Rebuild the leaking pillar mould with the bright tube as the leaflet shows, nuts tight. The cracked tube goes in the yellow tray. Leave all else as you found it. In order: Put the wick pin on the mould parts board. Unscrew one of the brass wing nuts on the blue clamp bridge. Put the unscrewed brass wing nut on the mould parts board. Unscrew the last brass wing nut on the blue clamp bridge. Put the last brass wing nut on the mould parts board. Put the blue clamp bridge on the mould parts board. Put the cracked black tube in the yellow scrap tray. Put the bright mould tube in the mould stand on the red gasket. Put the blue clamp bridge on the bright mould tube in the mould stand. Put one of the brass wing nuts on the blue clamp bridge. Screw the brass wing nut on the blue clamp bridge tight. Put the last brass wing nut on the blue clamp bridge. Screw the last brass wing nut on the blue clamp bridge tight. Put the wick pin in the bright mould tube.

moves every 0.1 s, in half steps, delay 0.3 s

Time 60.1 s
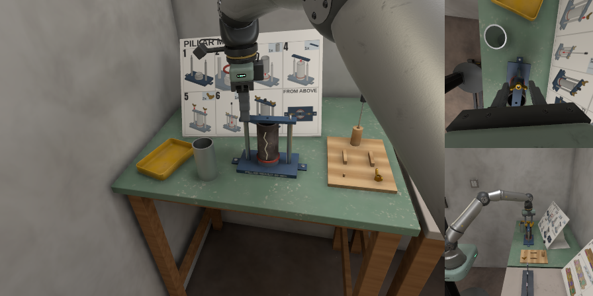C535 R504576397500600500519500598042e525503310

R500500500501594499460
R500498500501546499460
R500500500500512500479
hold
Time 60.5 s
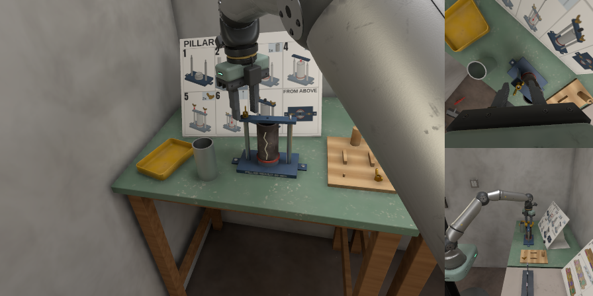C535 R504576397500600500589500546042e520504309

R500500500500478500500
R500500500500430500500
R500500500500394500500
R500500500500384500500
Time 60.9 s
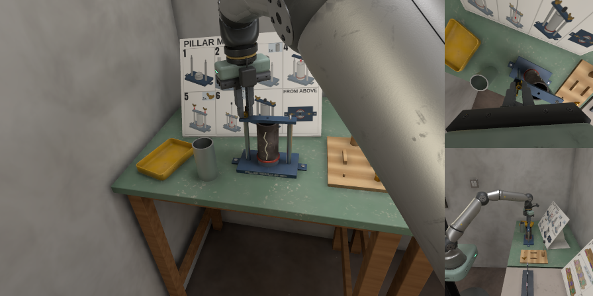C535 R504576397500600500596500526012e519504308

R501500501500384500500
R501500501500384500500
R501500501500382500500
R501500501500382500500
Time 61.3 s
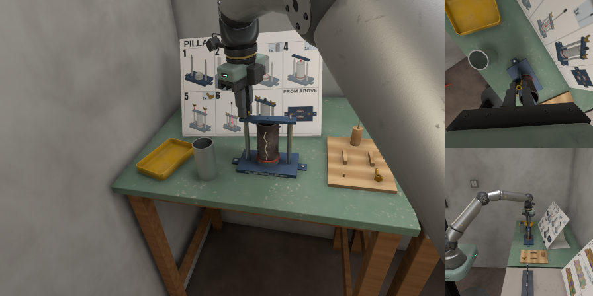C535 R504576397500600500558500582012e523503309

R501500501500384500500
R501500501500382500500
R501500501500382500500
R501500501500384500500
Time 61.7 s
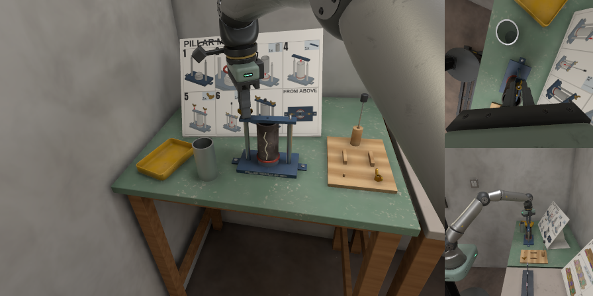C535 R504576396500600500472500596012e528503310

R501500501500384500500
R501500501500382500500
R501500501500382500500
R500500503500384500500
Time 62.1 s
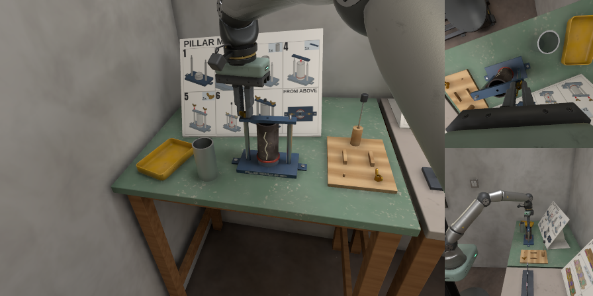C535 R504576396500600500408500538012e533503312

R500500503500384500500
R500500503500382500500
R500500503500382500500
R500500503500382500500
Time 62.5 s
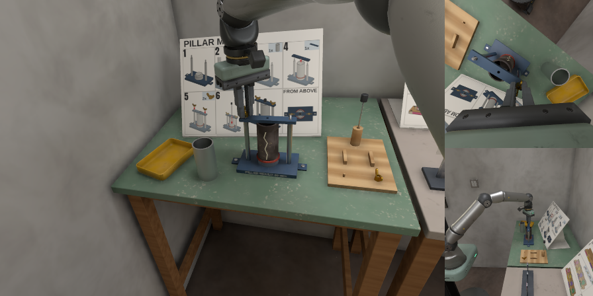C535 R504576396500600500412500452012e537503314

R499500501500384500500
R499500501499384501500
R499500501499382501500
R500500500500382500500
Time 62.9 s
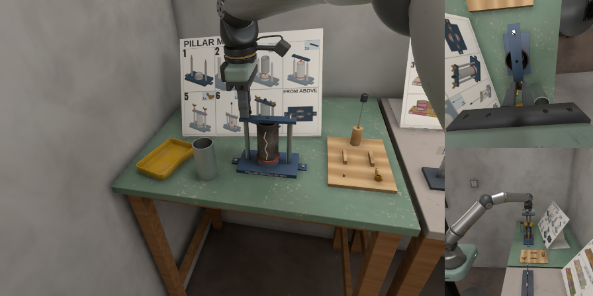C535 R504576396501600500484500401012e542504315

R500500500500382500500
R500500500500384500500
R500500500500384500500
R500500500499382501500
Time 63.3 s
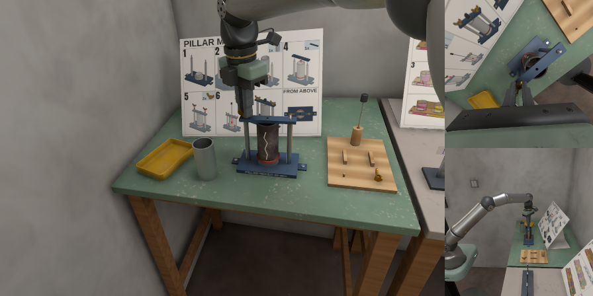C535 R504576397500600500567500426012e547506317

R500500500499404501500
R500500500500452500500
hold
hold
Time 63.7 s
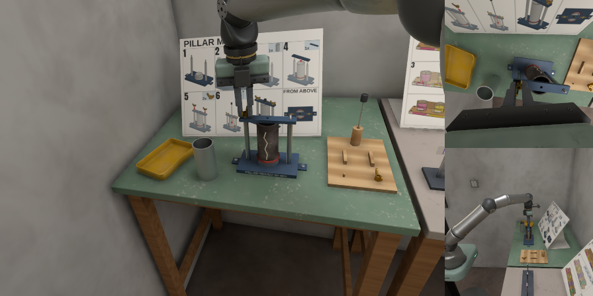C535 R504576397500600500600500506012e551509319

hold
hold
hold
R500502500
hold
hold
R500502500500500500531
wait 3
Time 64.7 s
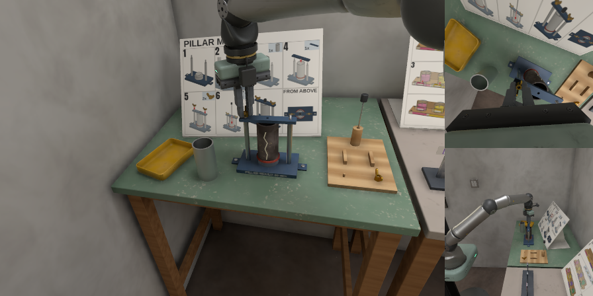C535 R504576397500600500596500526012e552509320

R500500500500522500500
R500500500500570500500
R500498500500604500500
R500498500500616500500e486490494
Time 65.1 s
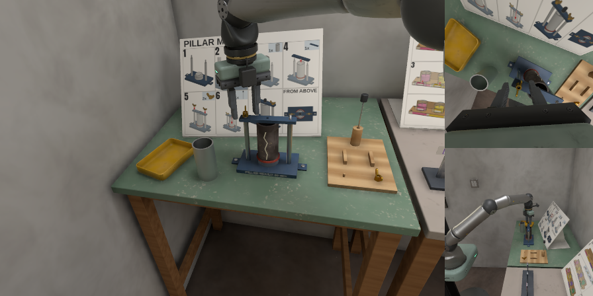C535 R504576397500600500596500526043e552509320

R500500500500618500500
R500500500500616500500
R500500500500616500500
R500500500500618500500
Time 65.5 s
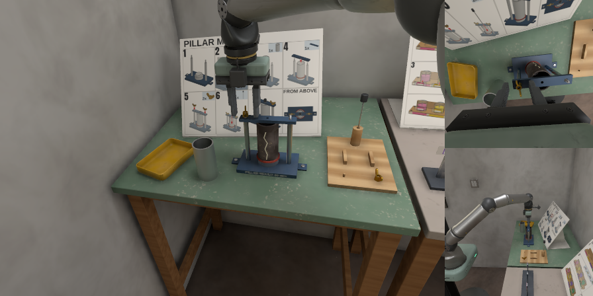C535 R504576397500600500591500459043e549507319

R500500500500618500500
R500500500500616500500
R500500500500616500500
R500500500500616500500
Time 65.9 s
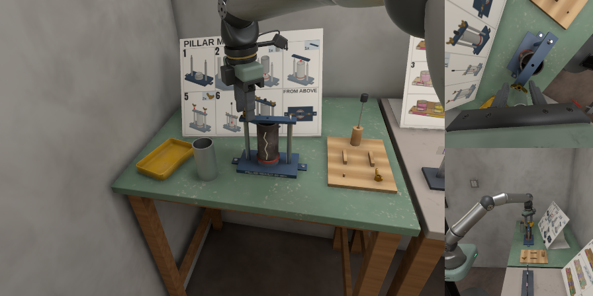C535 R504576397500600500525500403043e545505316

R500500500500616500500
R500500500500618500500
R500500500500618500500
R500500500500616500500
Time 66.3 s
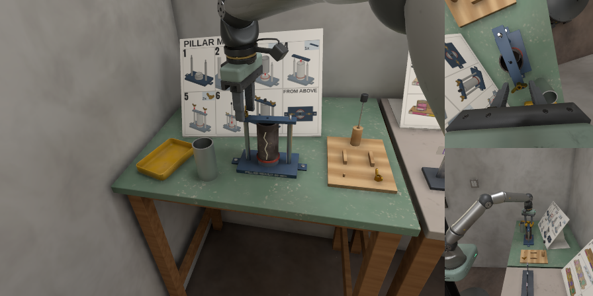C535 R504576397500600501440500420043e540503314

R500500500500616500500
R500500500500616500500
R500500500500616500500
R500498500500618500500
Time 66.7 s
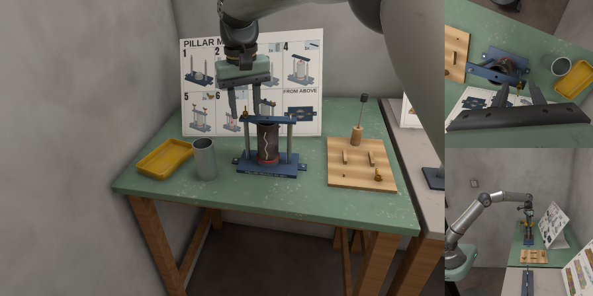C535 R504576397500600500400500497043e535503313

R500500500500618500500
R500500500500616500500
R500500500500616500500
R500500500500618500500
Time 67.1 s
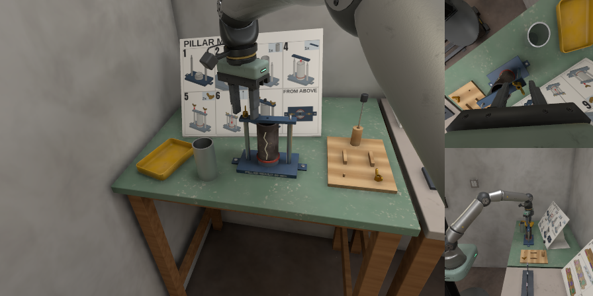C535 R504576397500600500435500576043e530503311

R500502500500618500500
R500502500501616499500
R500500500501616499500
R500500500500616500500
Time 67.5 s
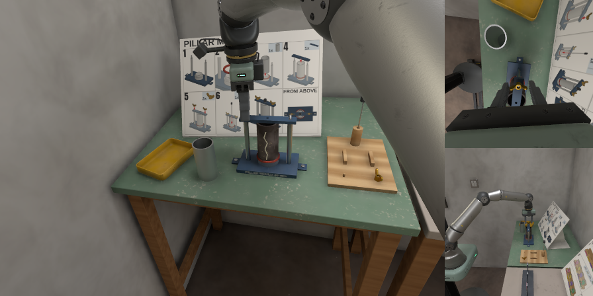C535 R504576397500600500520500598043e525503310

R500500500500594500460
R500500500500548500460
R500500500500512500472
R500500500
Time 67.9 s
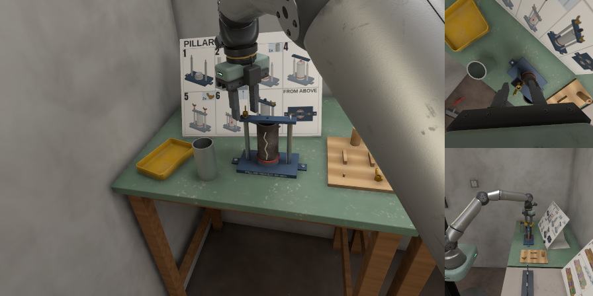C535 R504576397500600500589500546043e520504309

R500500500500478500500
R500500500500430500500
R500500500500394500500
R500500500500384500500
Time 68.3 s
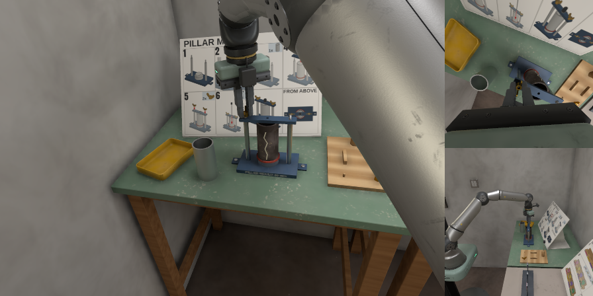C535 R504576397500600500596500526012e519505308

R500500500500384500500
R500500500500384500500
R501500501500384500500
R501500501500382500500
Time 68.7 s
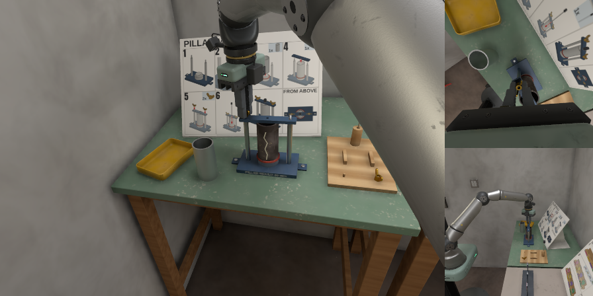C535 R504576397500600500558500582012e522504309

R501500501500382500500
R501500501500382500500
R501500501500384500500
R501500501500384500500
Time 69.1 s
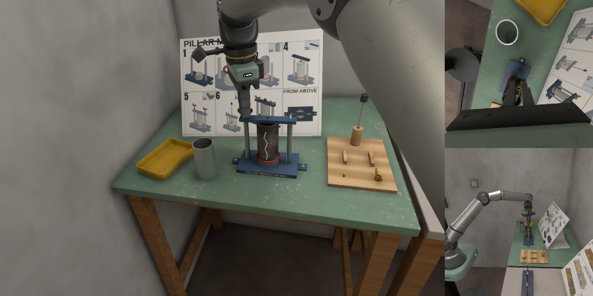C535 R504576396500600500472500596012e527503310

R501500501500382500500
R500500503500382500500
R500500503500384500500
R500500503500384500500
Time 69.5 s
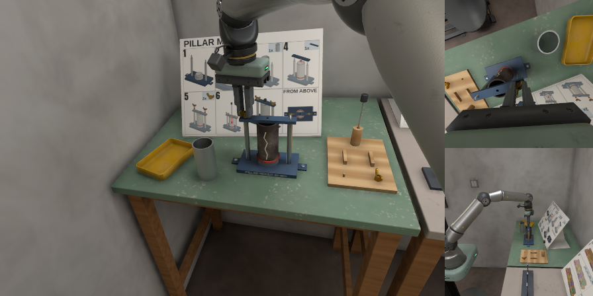C535 R504576396500600500408500538012e532502312

R500500503500382500500
R500500503499382501500
R500500503499382501500
R499500501501382501500
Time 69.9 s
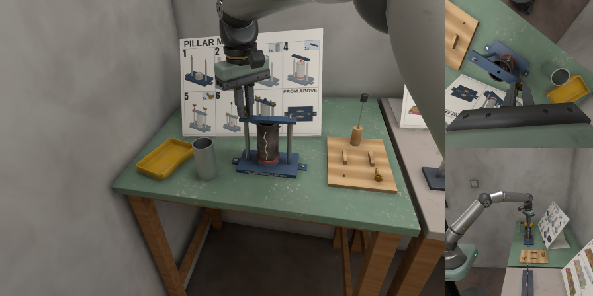C535 R504576396501600500412501452012e537503313

R499500501501384501500
R499500501500384500500
R499500501500382500500
R499500501499382501500
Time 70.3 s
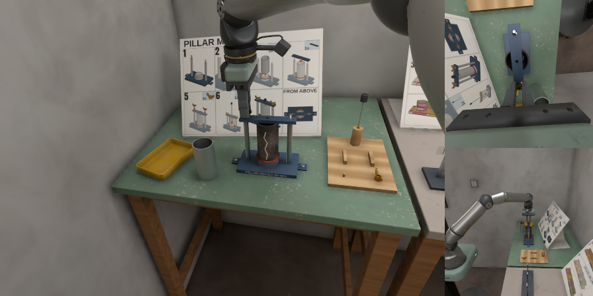C535 R504576396501600500484500401012e542504315

R499500501499384501500
R500500500500384500500e525514513
R500500500500382500500
R500500500499382501500
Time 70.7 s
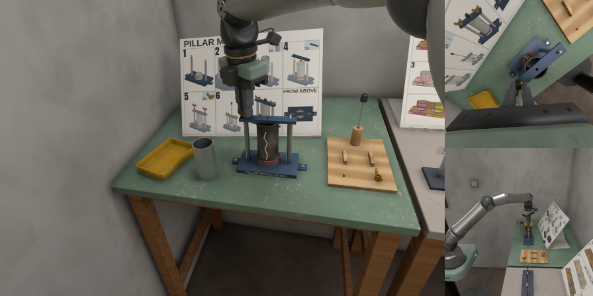C535 R504576397500600500567500426012e546506317

R500500500500406500500
R500500500500452500500
hold
hold
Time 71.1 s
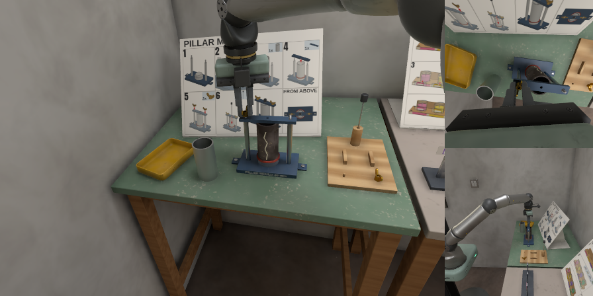C535 R504576397500600500600500506012e551509320

R500500500500500500530
hold
hold
hold
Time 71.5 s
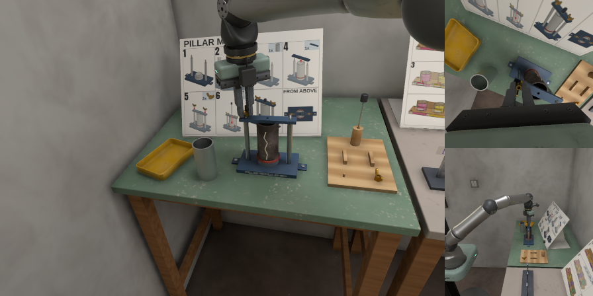C535 R504576397500600500596500527012e552510320

R500500500500506500500
R500500500500546500500
R500500500500592500500
R499500499500612500500
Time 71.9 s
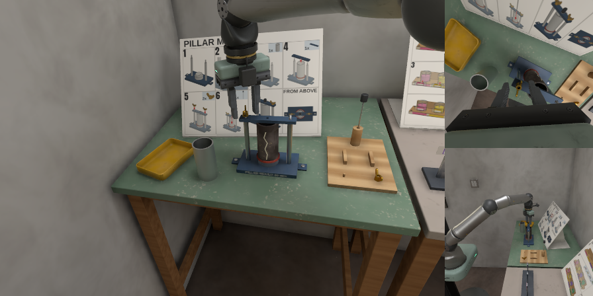C535 R504576397500600500596500527042e552510320

R500500500500616500500
R500500500500616500500
R500500500500618500500
R500500500500618500500
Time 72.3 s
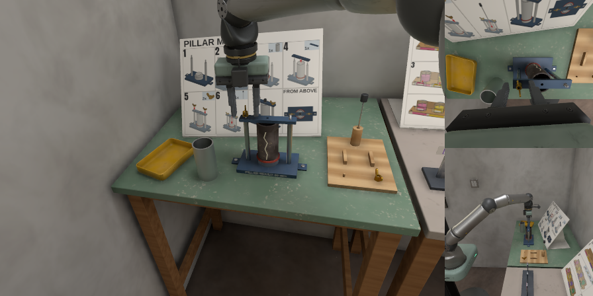C535 R504576397500600500595500470042e549508319

R500498500500616500500
R500500500500616500500
R500500500500618500500
R500500500500616500500
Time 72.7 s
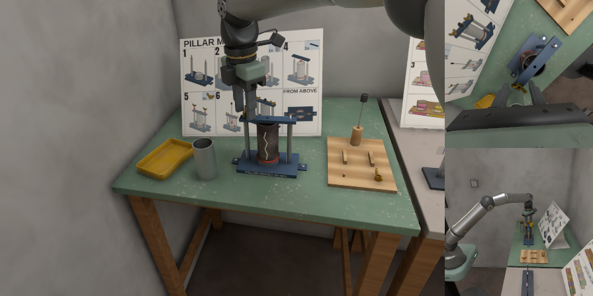C535 R504576397500600500536500407042e545505316

R500500500500616500500
R500500500500618500500
R500500500500612500460
R500500500500572500460
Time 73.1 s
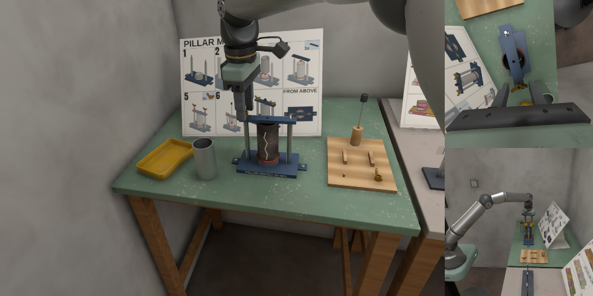C535 R504576397500600500450500414042e540504314

R500500500500526500470
hold
R500500500500494500500
R500498500500454500500
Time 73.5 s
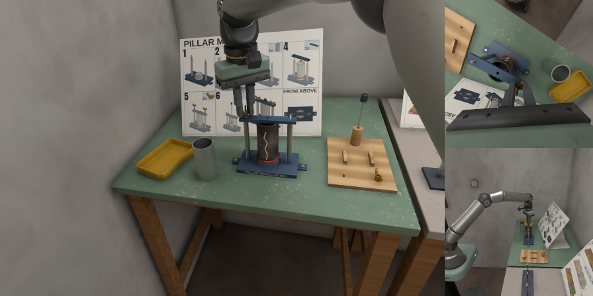C535 R504576397500600500404500472012e536503313

R500498500500408500500
R500498500500388500500
R500496500500384500500
R500496500500382500500
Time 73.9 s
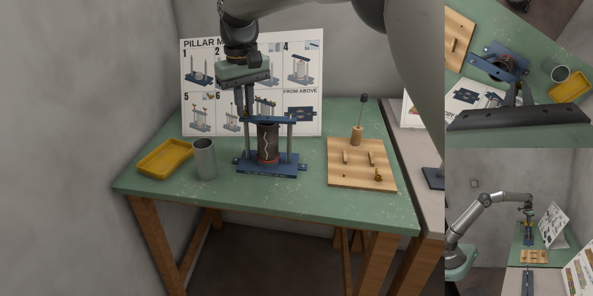C535 R504576397500600500408500460012e536503313

R501494501500382500500
R501494501500384500500
R501494501501390499500e525508510
R501494501503428500500
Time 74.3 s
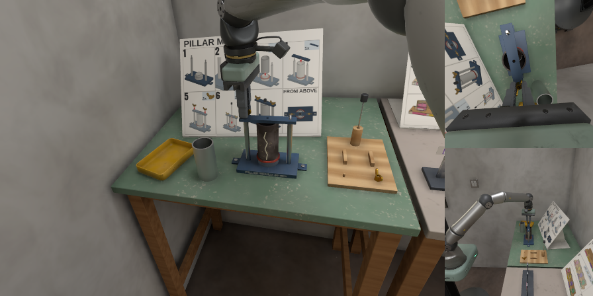C535 R504576397500600500472500404012e541504315

R500500500500474500500
R500502500500496500500
R500502500
hold
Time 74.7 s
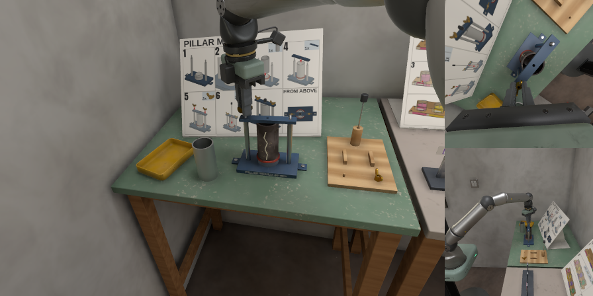C535 R504575397500600500545500411012e546506317

R501498501
R501488501
R504476499
R523470490500502500500
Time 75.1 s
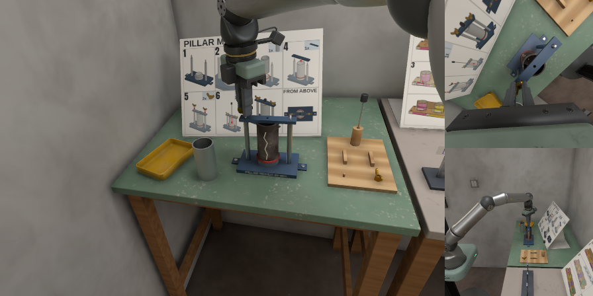C535 R504575397500600500547500412012e546506317

R548474478500506500500
R575484467500510500500
R591494458500514500500
R598506457497518500500
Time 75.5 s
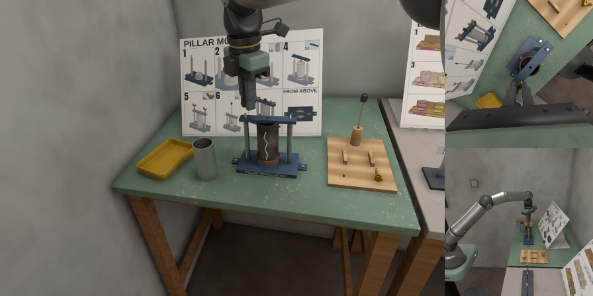C535 R508570395500600500546500411012e547503315

R598518457497518500500
R595532459500518500500
R593540459500518500500
R587552462500518500500
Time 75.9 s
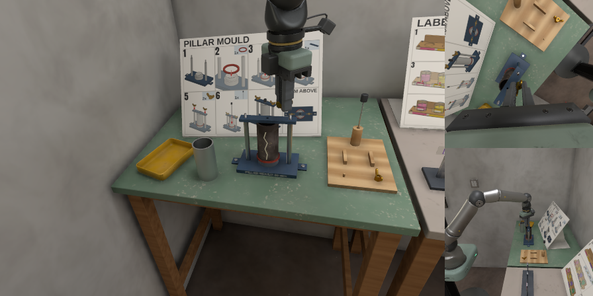C535 R528570386500600500535500406012e558493305

R580564466499518499500
R565578471499518499500
R551588478500518500500
R533586486500512500500
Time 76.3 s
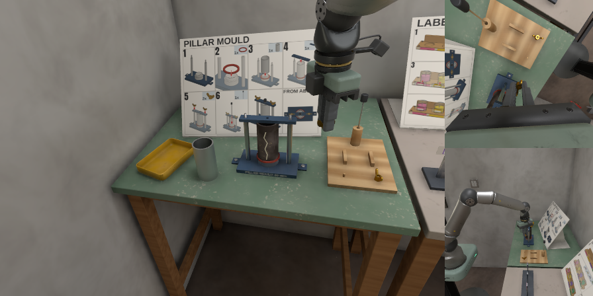C535 R548580377500600500522500402012e566487296

R517576492500508500500
R506556497
R501534499
R500516500
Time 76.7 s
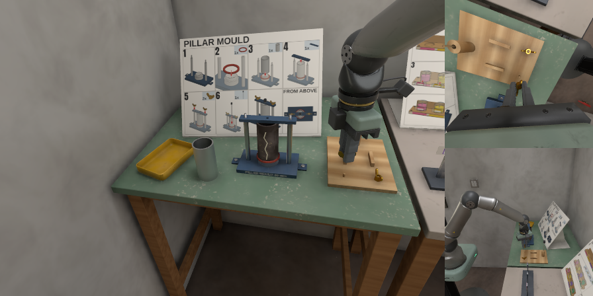C535 R557599373500600500511500401012e570490298

hold
hold
hold
R499504501
